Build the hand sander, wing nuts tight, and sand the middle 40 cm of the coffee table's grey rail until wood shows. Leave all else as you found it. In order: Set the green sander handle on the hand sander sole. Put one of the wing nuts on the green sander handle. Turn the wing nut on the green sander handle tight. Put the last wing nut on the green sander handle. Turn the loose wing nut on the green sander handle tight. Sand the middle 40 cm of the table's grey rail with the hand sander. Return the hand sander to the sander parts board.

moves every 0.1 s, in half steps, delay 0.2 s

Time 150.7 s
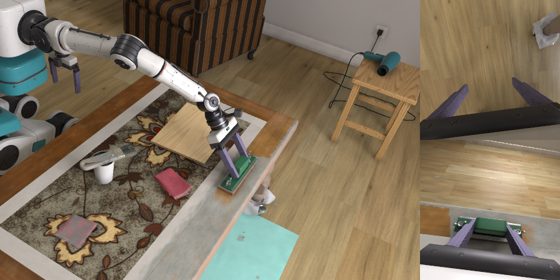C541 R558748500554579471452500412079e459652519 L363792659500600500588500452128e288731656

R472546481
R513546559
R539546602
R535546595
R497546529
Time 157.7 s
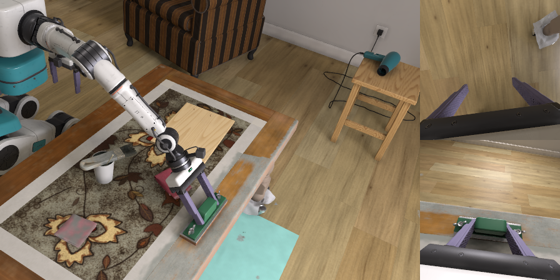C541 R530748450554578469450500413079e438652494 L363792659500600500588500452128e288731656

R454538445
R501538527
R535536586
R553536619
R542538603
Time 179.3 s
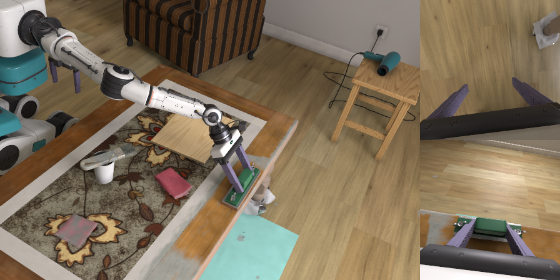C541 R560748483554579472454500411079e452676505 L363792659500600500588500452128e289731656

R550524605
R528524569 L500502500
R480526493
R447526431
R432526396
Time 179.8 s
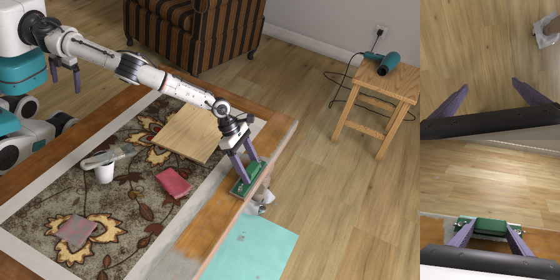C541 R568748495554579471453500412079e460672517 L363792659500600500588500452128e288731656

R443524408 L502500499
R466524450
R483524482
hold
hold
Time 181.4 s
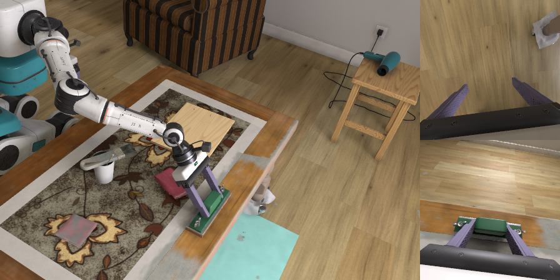C541 R535748460554579471452500412079e429675485 L364792659500600500588500452128e289731656

R486530496
R454530436
R432530396
L502498499
R493532508
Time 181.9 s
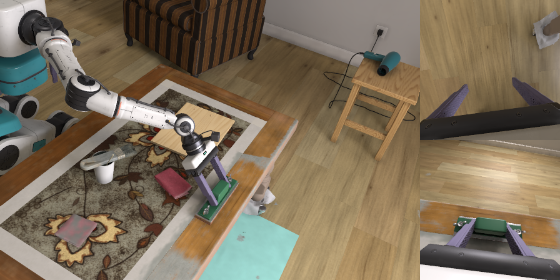C541 R538748464554579471452500412079e428674485 L363792659500600500588500453128e288731656

R527532572 L502500499
R549532612
hold
R486532496 L498500501
R454530436
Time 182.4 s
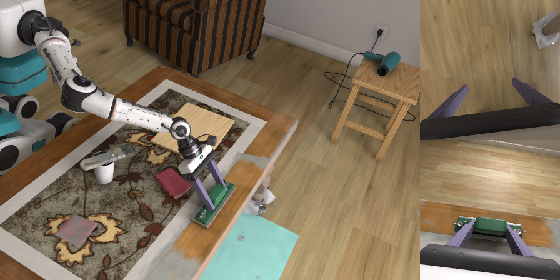C541 R541748470554579471452500412079e433674488 L364792659500600500588500452128e289731656

R432530396 L500500500
R448532426 L502498499
R493532508
R527532572 L502500499
R549532612
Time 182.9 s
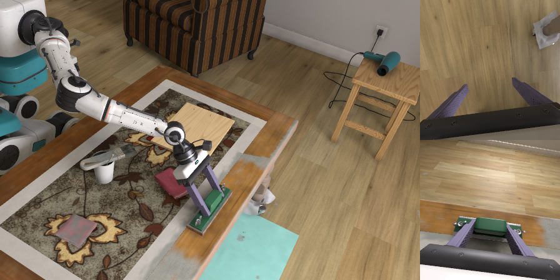C541 R535748459554579471452500412079e427674485 L363792659500600500588500452128e289731656

hold
R487532498 L498500501
R454530436
R432530396
L502498499
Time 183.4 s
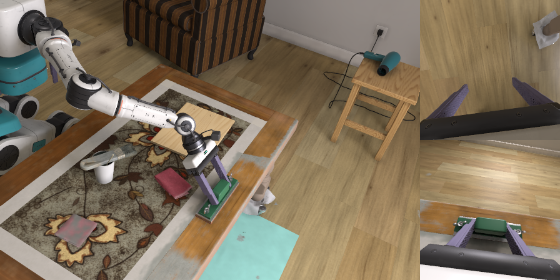C541 R541748470554579471452500412079e431673487 L363793659500600500588500453128e288731656

R494532510
R527532572
R549532612
R545532605
R521532559 L500500500
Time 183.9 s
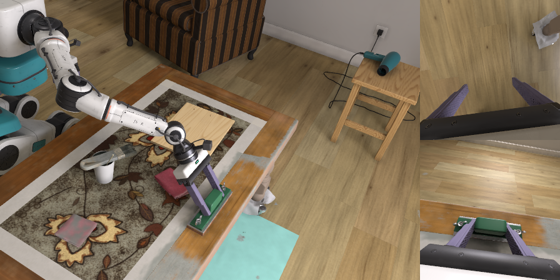C541 R538748465554579471452500412079e432673487 L364792659500600500588500452128e289731656

R504532529
hold
hold
R498504530
R496478543
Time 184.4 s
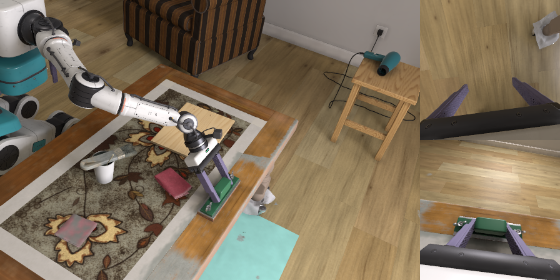C541 R542748473554579471452500412079e435673489 L363792659500600500588500452128e289731656

R491446564
R487430559
R483456577500496500500e493488495
R481484595e500498500
R480496602502496499500
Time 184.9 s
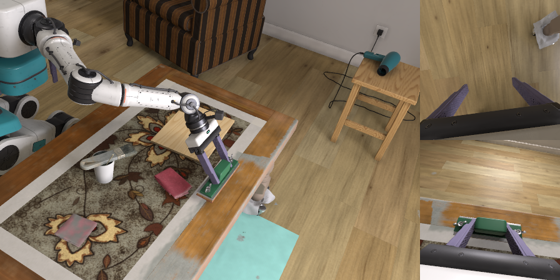C541 R540737489552581472453500412079e433668488 L363792659500600500588500452128e288731656

R478498603502496499500
R479500600500496500500
R479500600500496500500
R479500600500496500500
R478500598500496500500
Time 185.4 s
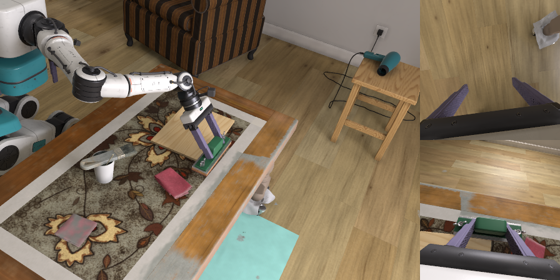C541 R534737517553581474456500410079e438667491 L363792659500600500588500452128e289731656

R480504593500496500500e535506527
R481510583e534508529
R486516567e530504527
R490520549501498502500e522502524
R495512528e511500512
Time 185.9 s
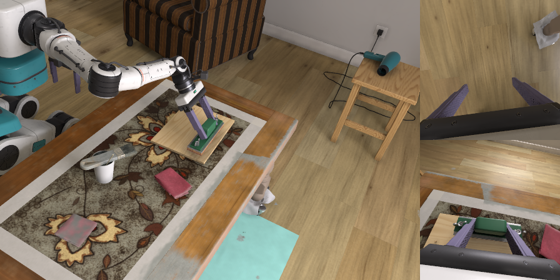C541 R529739540554581475458500409079e447668499 L363792659500600500588500452128e289731656

Re504500503
hold
hold
hold
R498508501501500497500
R498516501
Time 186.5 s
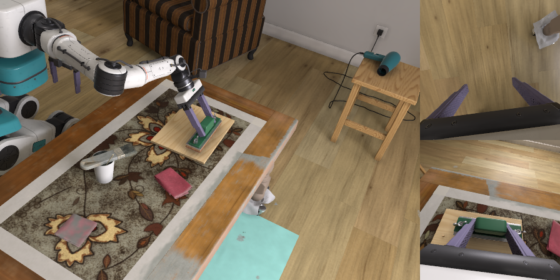C541 R528741544553581476459500409079e449668501 L363792659500600500588500452128e289731656

R500516500
R500510500500500500515
R500504500
hold
hold
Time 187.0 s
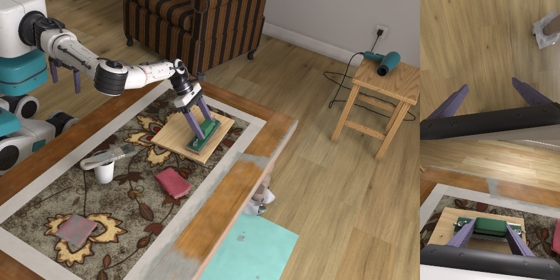C541 R528745544554581476459501409079e449668502 L363792659500600500588500452128e289731656

hold
hold
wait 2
R500476500
R500448500500500500534
R498428501
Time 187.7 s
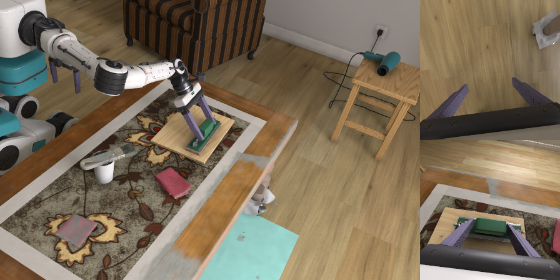C541 R528742544554581476459501409094e449668501 L363792659500600500588500452128e289731656

R498418501
R500414500e495506496
R501418497e500508500
R500428500e504504503
R500442500
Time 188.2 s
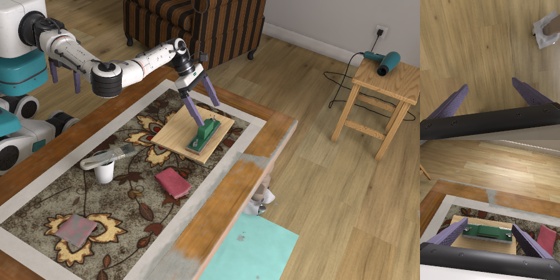C541 R528720544554581477459501409128e447669499 L363792659500600500588500452128e289731656

R500468500
R500490500
hold
hold
hold
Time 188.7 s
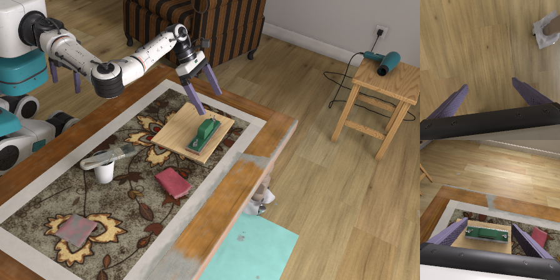C541 R528712544554581476459501409128e448669500 L363792659500600500588500452128e289731656

hold
hold
hold
hold
hold
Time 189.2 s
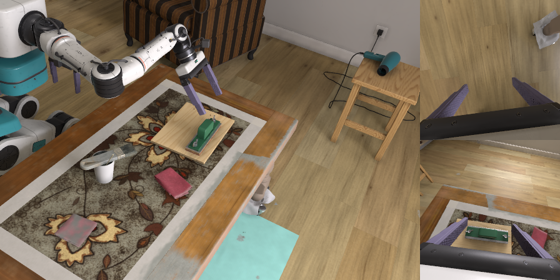C541 R528712544554581476459501409128e448669500 L363792659500600500588500452128e289731656

hold
hold
hold
hold
hold
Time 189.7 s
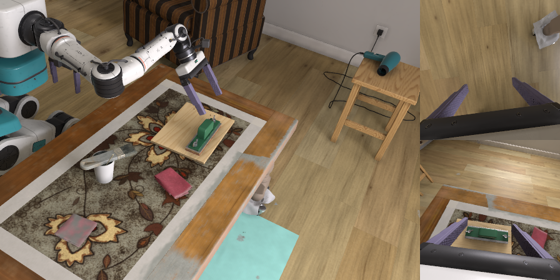C541 R528712544554581476459501409128e448669500 L363792659500600500588500452128e289731656

done
